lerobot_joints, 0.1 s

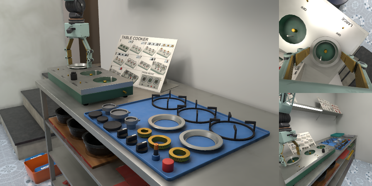R joints -21 46 98 0 36 -4, 783 295 104, 0 0 -100, -43 90 0, 140. Torso joints 148. Base. Camera 191 -1209 427, 54 79 -30, 83 -56 0
{"j1.pos": -21.4, "j2.pos": 45.8, "j3.pos": 98.3, "j4.pos": 0.2, "j5.pos": 36.1, "j6.pos": -4.4, "grip.pos": 80, "t1.pos": 148.1, "forward.pos": 0.0, "left.pos": 0.0, "turn_left.pos": 0.0}

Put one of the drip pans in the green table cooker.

{"j1.pos": -21.4, "j2.pos": 46.2, "j3.pos": 98.4, "j4.pos": 0.2, "j5.pos": 35.4, "j6.pos": -4.3, "grip.pos": 74, "t1.pos": 148.1, "forward.pos": -0.1, "left.pos": 0.0, "turn_left.pos": 0.0}
